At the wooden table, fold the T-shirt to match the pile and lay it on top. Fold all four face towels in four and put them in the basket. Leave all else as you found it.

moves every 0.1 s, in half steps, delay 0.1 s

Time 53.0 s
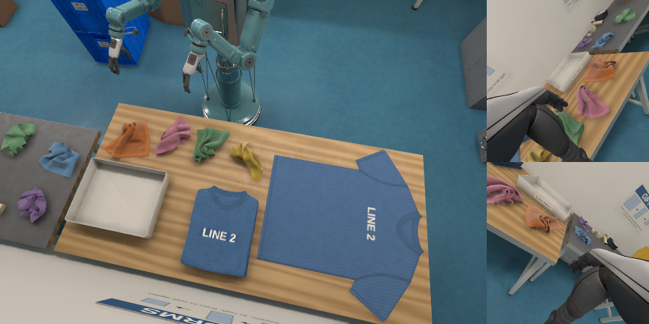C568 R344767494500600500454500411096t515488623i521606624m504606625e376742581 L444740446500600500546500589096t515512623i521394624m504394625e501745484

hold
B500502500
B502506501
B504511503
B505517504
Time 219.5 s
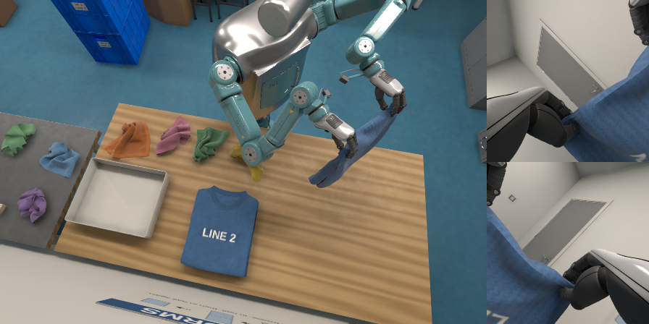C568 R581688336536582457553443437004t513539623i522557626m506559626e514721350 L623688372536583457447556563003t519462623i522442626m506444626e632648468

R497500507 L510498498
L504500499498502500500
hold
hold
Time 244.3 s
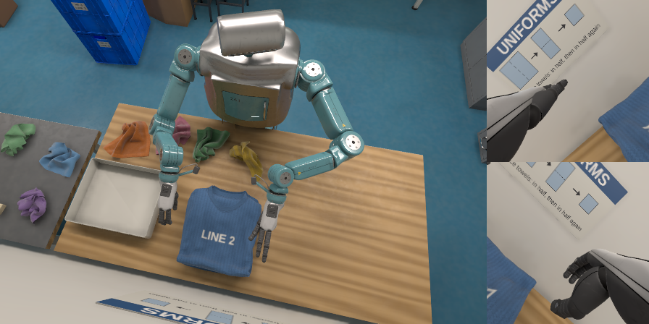C568 R436737295493592462482461410045t518518625i521579625m504577625e414743388 L519737279492592462517539590030t557397576i527357597m504347602e593714352

Rt549558468i505557476m500561488
Rt521567456i505547474m501560477 Lt501500500
Rt490556461i503523483m501539477 Lt499500500
Rt483533476i501507493 Lt499500500
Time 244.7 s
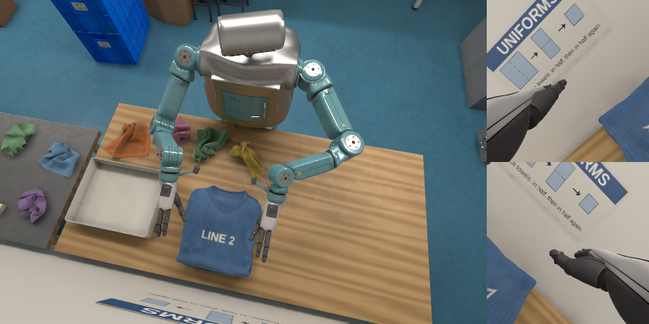C568 R436737295493592462482461409043t574582589i526638603m504642612e414743388 L519737279492592462517539590030t557397575i527357597m504347602e593714352

Rt488512493i500503496m500506493 Lt498499500
Rt495503499i500504496 Lt500499500
R506510501 L495510503
R519526504502500500500t498501499 L484526511502500500500t499499500
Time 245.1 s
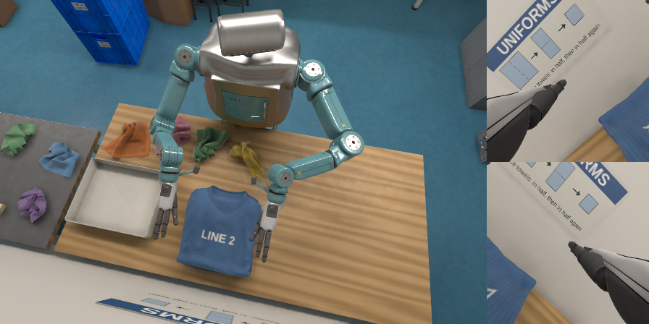C568 R436737295493592462482461410030t557603575i527643597m504653602e414743388 L519737279492592462517539590029t556396575i527357597m504347602e593714352

R536548505504500499500t499501499e514520507 L469548518t499500500
R550568506504500499500t501500499e520528510 L458566523504500499500t501500500
R554578506504500499500t501500500 L454576525506500499500t498499500
R552580504504500499500 L458578523
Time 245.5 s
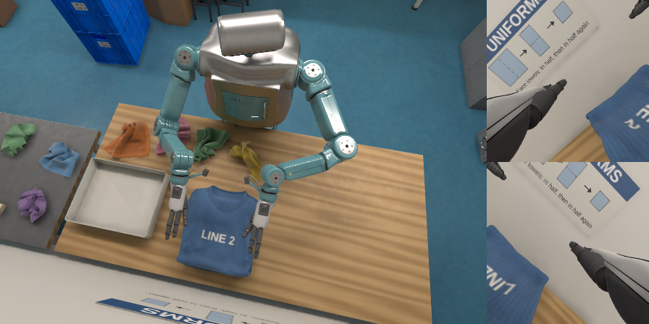C568 R444749296493593464482463409029t556604574i526644597m504653602e417748389 L512749283492593464518537591029t556396574i526357597m504347602e589719351

R543574502504500499500t499500500 L463574518504500499500t499500500e467532500
R537570501504500499500t501500500 L468570512504500499500t499500500e469526500
R524566499504500499500t499500500 L477566507504500499500t501501500
R516566497504500499500 L486564503504500499500
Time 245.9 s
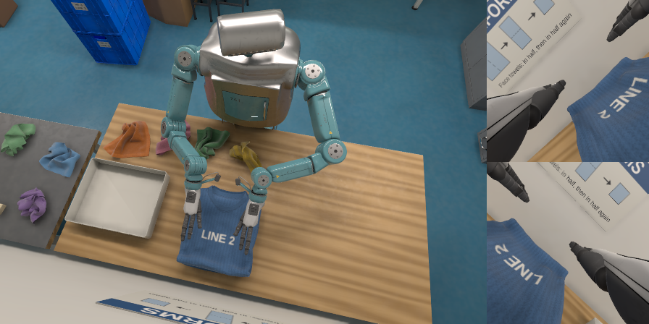C568 R453764297493594467482466408029t556604574i527644597m504653602e423754392 L505764286493594467518534592029t554396574i526357597m504347602e582726351

R507562495t499500500 L492562500
R502564491 L493564493t501500500
R499560486 L493562487
R497554482 L496554480
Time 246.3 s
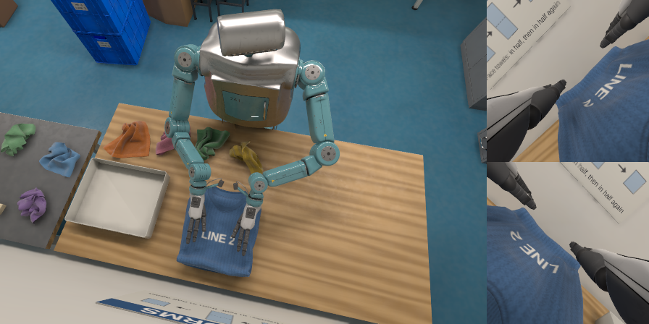C568 R454778295494595468482468407029t555604574i526644597m504653602e426758395 L503778286494595468518532593029t556396574i526357597m504347602e578733352

R496540480 L496540480
R498524480 L496524480e483500497
R498512478 L496512478
R495506476 L495504476500500500500
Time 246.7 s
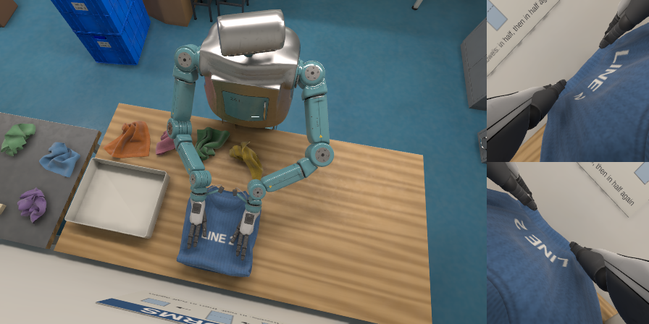C568 R454785291494595468482468407029t555604574i526644597m504653602e428758394 L502785281494595468518533593029t556396574i526357597m504347602e574736353

R493504477 L495504476
R493502475 L495502474
R495502473 L495504473
R495504473 L493502473
